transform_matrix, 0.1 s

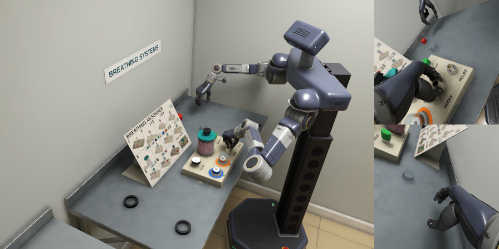R 458 -438 929, 0 0 -100, 77 64 0, 53, tips 15 13 124, 24 81 125, 6 81 125, -9 41 66, -22 40 59. L 315 -23 900, 3 -5 -100, -57 82 -6, 11, tips 14 -33 124, 26 -58 126, 7 -60 124, -10 -43 56, -22 -42 51. Base. Camera 562 1317 1928, 0 -83 -56, -100 -2 3
right matrix: -0.638 0.770 0.001 0.458 0.770 0.638 0.000 -0.438 0.000 0.001 -1.000 0.929; gripper: 0.053; thumb: 0.015 0.013 0.124; index: 0.024 0.081 0.125; middle: 0.006 0.081 0.125; ring: -0.009 0.041 0.066; little: -0.022 0.040 0.059
left matrix: -0.819 -0.573 0.029 0.315 -0.573 0.818 -0.052 -0.023 0.006 -0.059 -0.998 0.900; gripper: 0.011; thumb: 0.014 -0.033 0.124; index: 0.026 -0.058 0.126; middle: 0.007 -0.060 0.124; ring: -0.010 -0.043 0.056; little: -0.022 -0.042 0.051
base: 0.000 0.000 0.000

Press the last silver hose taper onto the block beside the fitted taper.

right matrix: -0.638 0.770 0.001 0.459 0.770 0.638 0.001 -0.438 0.001 0.001 -1.000 0.929; gripper: 0.054; middle: 0.006 0.080 0.125; little: -0.021 0.040 0.059
left matrix: -0.820 -0.572 0.017 0.314 -0.572 0.819 -0.045 -0.023 0.012 -0.047 -0.999 0.898; gripper: 0.000; thumb: 0.019 -0.065 0.110; index: 0.020 -0.041 0.119; middle: 0.006 -0.045 0.118; little: -0.022 -0.042 0.050
